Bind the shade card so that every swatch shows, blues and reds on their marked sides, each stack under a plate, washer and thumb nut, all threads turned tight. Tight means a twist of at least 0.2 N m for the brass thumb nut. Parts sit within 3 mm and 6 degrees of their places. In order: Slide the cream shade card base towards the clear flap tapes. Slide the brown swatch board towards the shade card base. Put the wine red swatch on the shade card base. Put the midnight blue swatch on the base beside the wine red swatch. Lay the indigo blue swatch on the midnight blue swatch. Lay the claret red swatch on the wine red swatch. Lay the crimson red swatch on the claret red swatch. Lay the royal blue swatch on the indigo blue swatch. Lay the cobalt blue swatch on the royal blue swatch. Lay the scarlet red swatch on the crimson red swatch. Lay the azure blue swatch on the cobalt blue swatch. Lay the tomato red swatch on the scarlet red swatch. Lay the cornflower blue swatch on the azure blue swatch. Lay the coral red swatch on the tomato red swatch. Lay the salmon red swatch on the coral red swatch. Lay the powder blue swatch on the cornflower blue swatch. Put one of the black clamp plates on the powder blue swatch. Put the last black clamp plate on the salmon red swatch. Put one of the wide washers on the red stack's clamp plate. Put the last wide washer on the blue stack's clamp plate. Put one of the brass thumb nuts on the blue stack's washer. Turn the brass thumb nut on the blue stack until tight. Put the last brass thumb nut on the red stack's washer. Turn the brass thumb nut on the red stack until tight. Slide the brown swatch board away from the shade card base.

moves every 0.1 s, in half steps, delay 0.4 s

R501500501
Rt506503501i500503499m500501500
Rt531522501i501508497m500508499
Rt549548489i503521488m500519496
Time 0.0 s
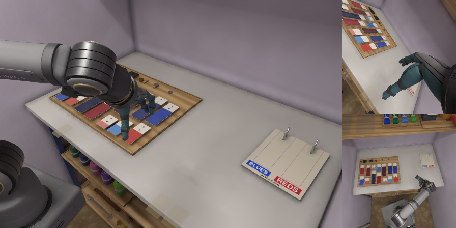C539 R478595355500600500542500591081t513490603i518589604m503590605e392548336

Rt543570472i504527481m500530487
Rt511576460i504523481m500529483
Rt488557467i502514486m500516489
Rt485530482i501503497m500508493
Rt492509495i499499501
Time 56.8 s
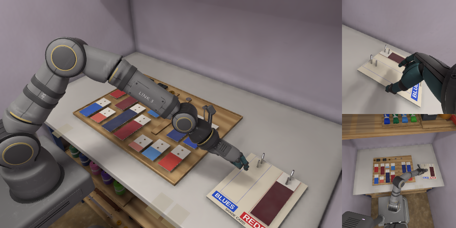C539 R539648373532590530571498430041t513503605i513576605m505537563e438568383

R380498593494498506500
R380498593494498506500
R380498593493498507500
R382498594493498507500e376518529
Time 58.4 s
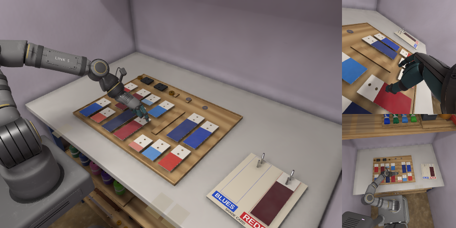C539 R463648430519596519574498433041t513503605i513576605m505537563e369573405

R469540523497500503500
R487530510
R497516503
hold
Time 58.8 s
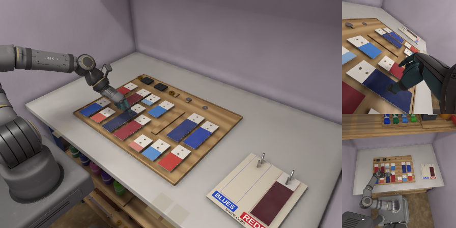C539 R447651442516597517575499434041t513503605i513576605m505537563e361578403

R503502500
hold
hold
hold
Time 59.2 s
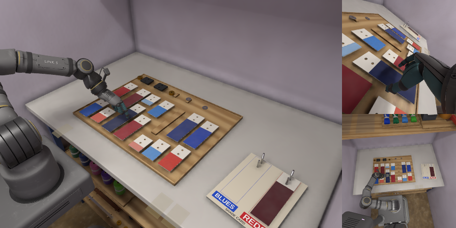C539 R444656444516598516575499434041t513503605i513576605m505537563e360581405

hold
R504500499
hold
hold
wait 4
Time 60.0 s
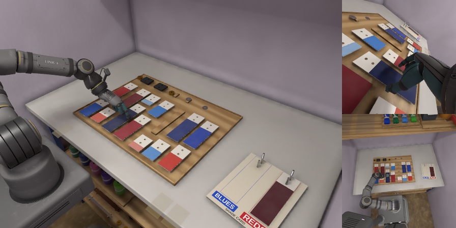C539 R445656444516598516575499434041t513503605i513576605m505537563e361581405

hold
R501508499
R500516500
R500524500
R500526500
R500522500
R503518500
hold
R503506500
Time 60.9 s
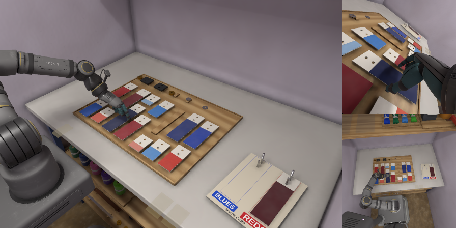C539 R445658444516597516575499434041t513503605i513576605m505537563e361582406

hold
hold
hold
Rt500503500i500495500
